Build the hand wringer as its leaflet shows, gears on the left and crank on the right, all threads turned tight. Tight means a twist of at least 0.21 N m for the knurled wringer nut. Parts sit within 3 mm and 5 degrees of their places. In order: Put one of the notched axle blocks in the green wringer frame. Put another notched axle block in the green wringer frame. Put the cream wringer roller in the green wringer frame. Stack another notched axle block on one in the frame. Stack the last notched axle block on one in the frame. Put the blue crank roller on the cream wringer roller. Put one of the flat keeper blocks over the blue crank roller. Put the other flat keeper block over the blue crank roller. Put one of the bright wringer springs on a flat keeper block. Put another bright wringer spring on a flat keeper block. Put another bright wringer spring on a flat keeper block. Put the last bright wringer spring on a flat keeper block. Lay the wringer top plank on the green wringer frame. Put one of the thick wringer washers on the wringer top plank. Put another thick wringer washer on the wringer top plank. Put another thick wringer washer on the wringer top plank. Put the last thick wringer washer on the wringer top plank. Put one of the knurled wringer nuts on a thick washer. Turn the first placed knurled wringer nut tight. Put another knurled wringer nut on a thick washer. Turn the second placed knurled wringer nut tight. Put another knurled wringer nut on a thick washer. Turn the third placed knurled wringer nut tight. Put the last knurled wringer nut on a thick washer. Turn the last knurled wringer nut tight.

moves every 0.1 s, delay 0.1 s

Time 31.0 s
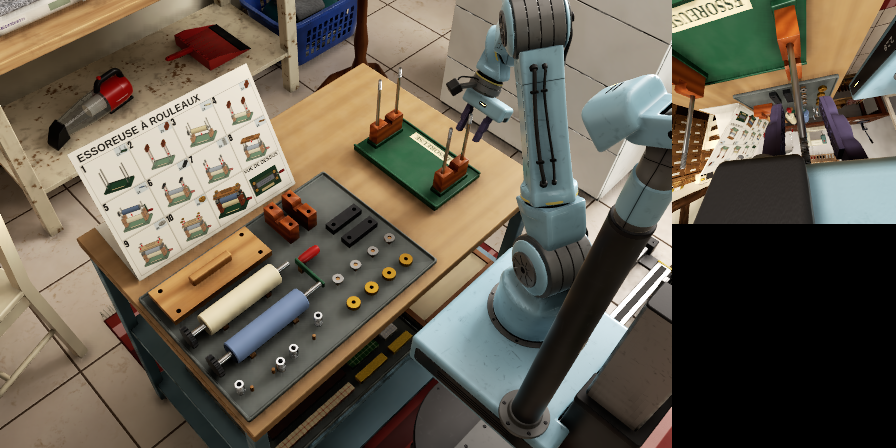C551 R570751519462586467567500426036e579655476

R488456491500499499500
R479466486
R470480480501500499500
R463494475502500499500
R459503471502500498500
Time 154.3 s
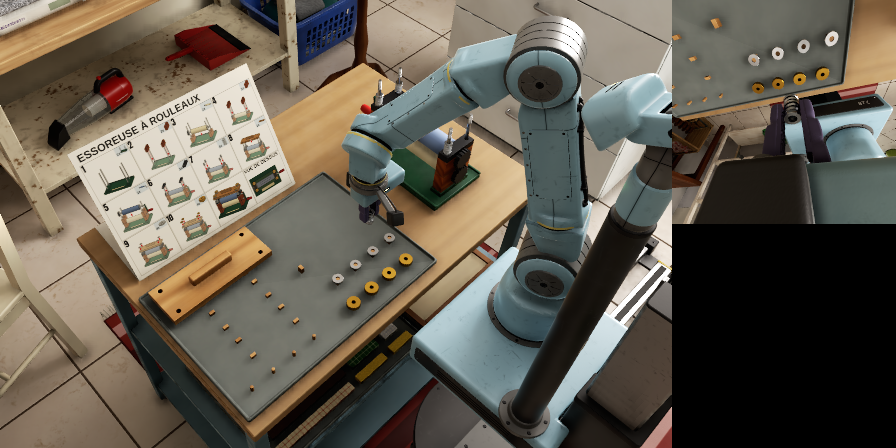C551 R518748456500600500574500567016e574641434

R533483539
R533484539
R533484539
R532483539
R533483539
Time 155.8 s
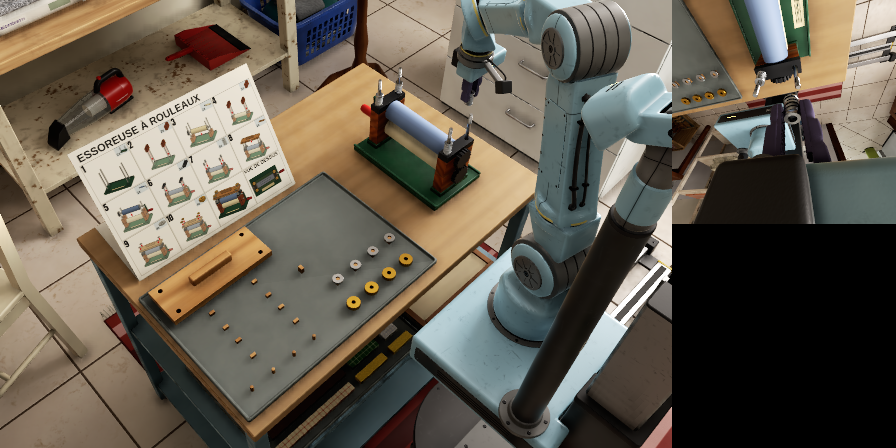C551 R570728516500600499574500567016e587641445

R501507501
hold
hold
hold
hold
hold
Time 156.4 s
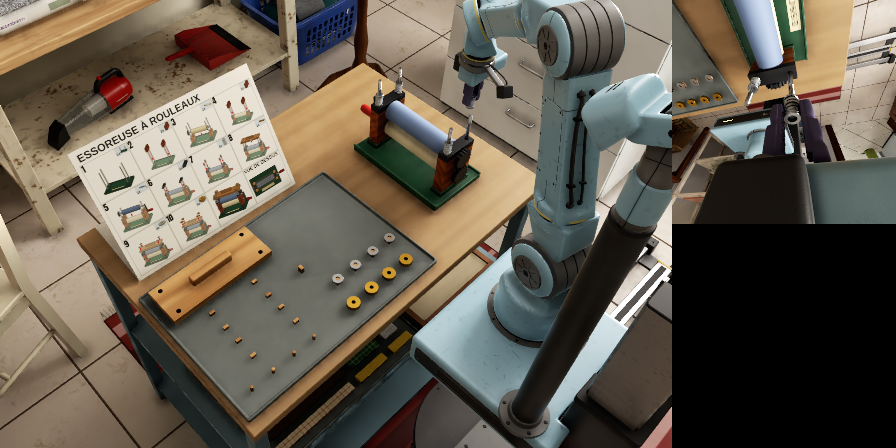C551 R571732517500600500574500567016e586641447

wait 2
R503507496
R505512493
R504511496
R501508501
R500507502
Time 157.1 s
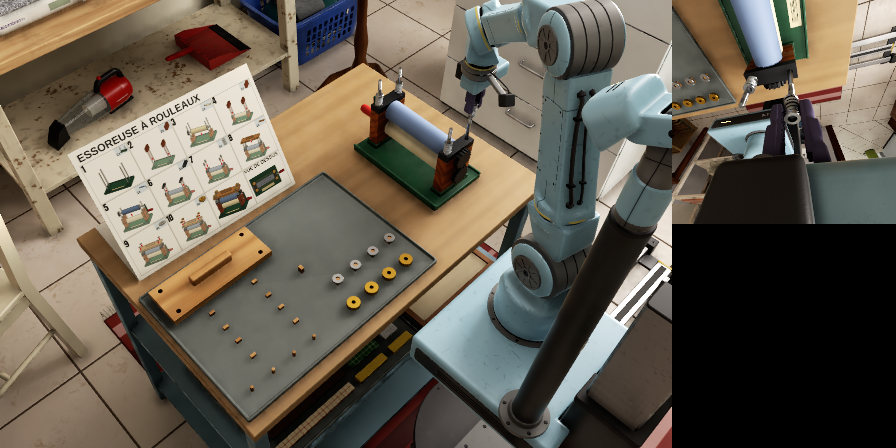C551 R572736515500600500574500567016e586641447

R500507500
R500513499
R500521500
R500527500
R500529499
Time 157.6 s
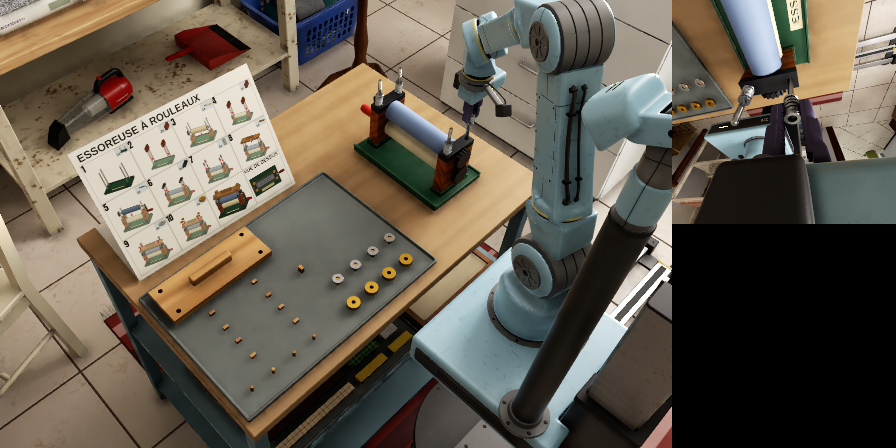C551 R572744516500600500574500567016e585643451

R500523500
R500516500
R500509500
R500505500
hold
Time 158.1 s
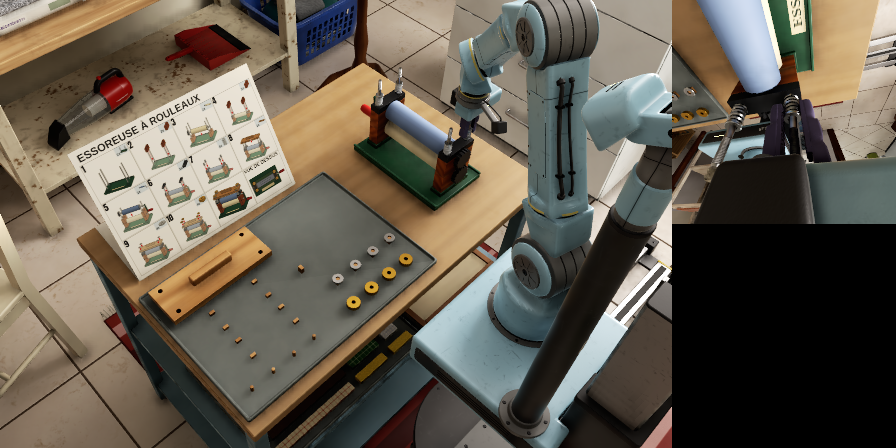C551 R572753516500600500574500567016e581645457

hold
hold
R500501500500500500511
hold
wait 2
R499500499
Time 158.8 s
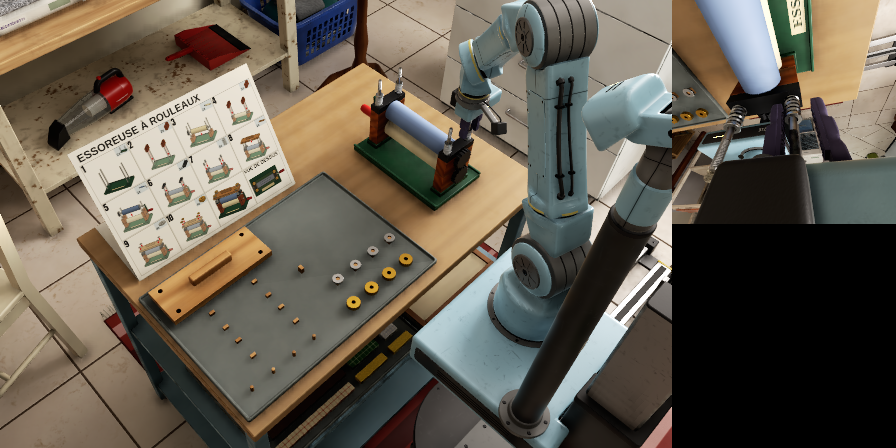C551 R572754516500600500574500567027e581645458

R498499498
R498492498
R499480499
R498467499500501500500
R494457497499502500500
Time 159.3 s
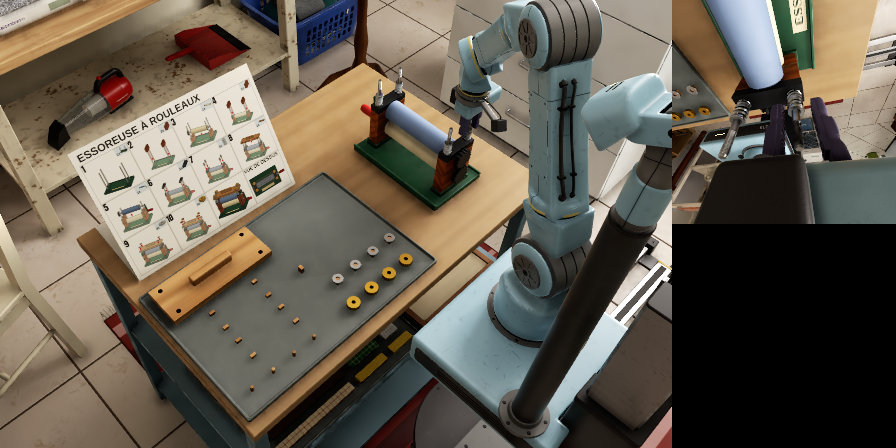C551 R571750515500600500574500567027e582644455

R486457493499504501500
R477466489499507501500
R468480485498510502500
R459494481497513502500
R454504478496515502500
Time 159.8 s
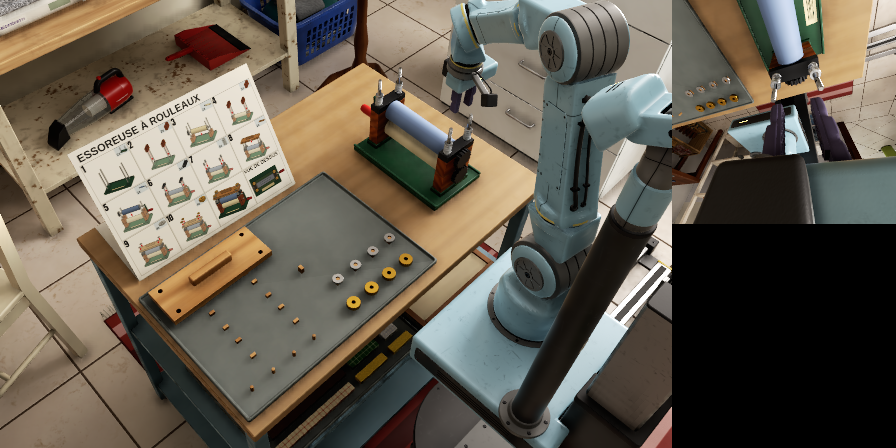C551 R562731510498600499581502558027e586640443

R453511477496515502500
R452515476497515502500
R453515477497515502500
R454514477496515502500
R453514478496515502500
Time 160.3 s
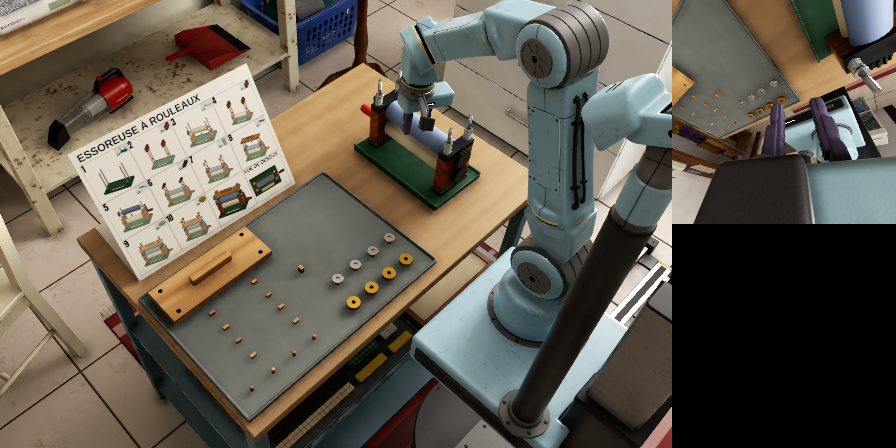C551 R536736498494600494594508533027e578642444

R452515477496515502500
R453515477496515501500
R454514477496515501500
R453514477496515501500
R453515477496515501500
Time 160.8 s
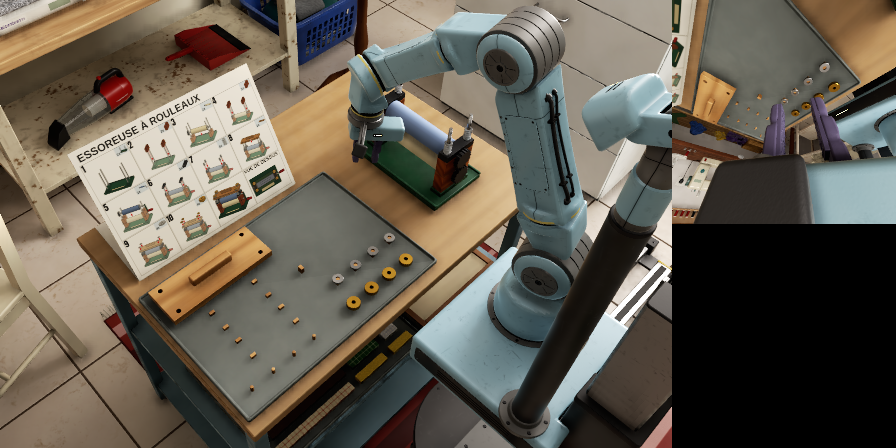C551 R510744485489599489599511504027e565646446

R454515478496515501500
R453514478495515501500
R453514477495515501500
R455514478495514501500
R453515478495515501500
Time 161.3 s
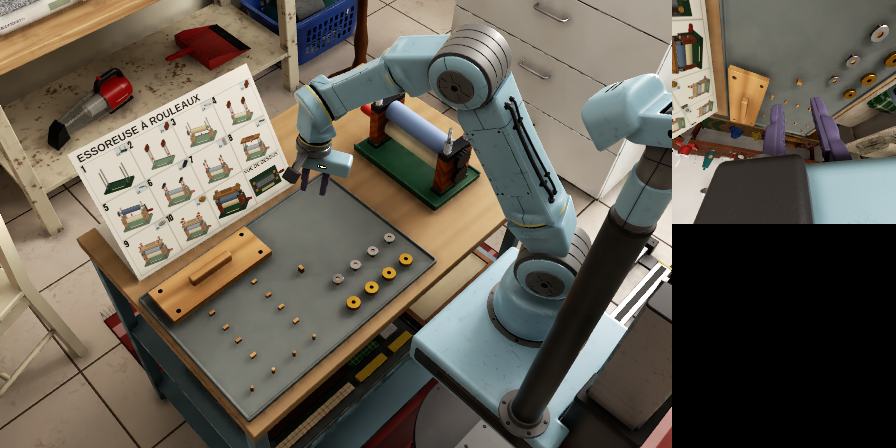C551 R484752473485598485596511475027e548654445

R453515479495515500500
R453514478495514500500
R454514478495514500500
R453515478495515500500
R453514478494515500500
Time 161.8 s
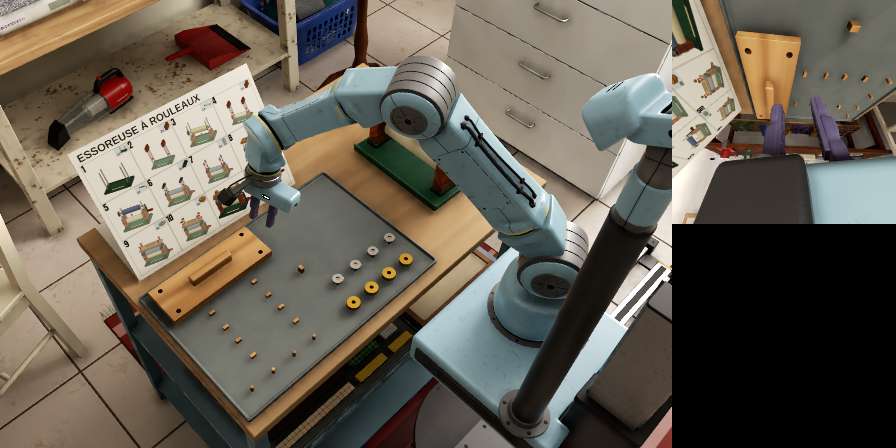C551 R459760461480596480585507449027e530665441

R455513479494514500500
R461512482495512500500
R471509487497508500500
R482504494498505501500
R490502497499503501500
